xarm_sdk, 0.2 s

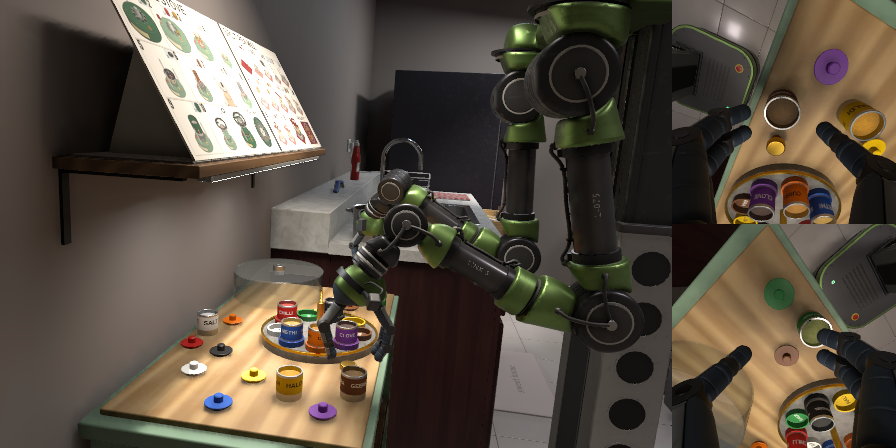R 410 -276 120, -1 0 -100, -82 57 1, 64, tips 0 -41 145, 12 40 146, -12 40 147. L 381 235 100, 1 0 -100, 95 32 1, 64, tips 0 41 145, 12 -40 147, -12 -40 146. Base. Camera 294 1088 477, 15 -97 -18, -99 -16 5
right.set_servo_cartesian([410.2, -276.1, 119.6, 179.6, -0.1, -124.9])
right.set_gripper_position(434)
right.move_thumb(0.0, -41.2, 145.2)
right.move_index(11.5, 40.3, 146.2)
right.move_middle(-11.5, 40.3, 146.7)
left.set_servo_cartesian([381.0, 235.4, 99.6, 179.4, 0.0, 108.9])
left.set_gripper_position(433)
left.move_thumb(0.0, 41.2, 144.9)
left.move_index(11.5, -40.4, 146.7)
left.move_middle(-11.5, -39.9, 146.4)
base.move(0.0, 0.0, 0.0)

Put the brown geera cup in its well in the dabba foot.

right.set_servo_cartesian([409.9, -276.1, 119.7, 179.6, -0.2, -124.9])
right.set_gripper_position(436)
right.move_thumb(0.0, -41.8, 145.1)
right.move_index(11.5, 39.7, 146.2)
right.move_middle(-11.5, 40.8, 146.7)
left.set_servo_cartesian([381.9, 235.3, 83.1, 179.4, 0.0, 108.9])
left.set_gripper_position(372)
left.move_thumb(0.0, 36.2, 145.9)
left.move_index(11.5, -35.4, 146.7)
left.move_middle(-11.5, -34.9, 146.4)
base.move(0.2, 0.0, 0.0)
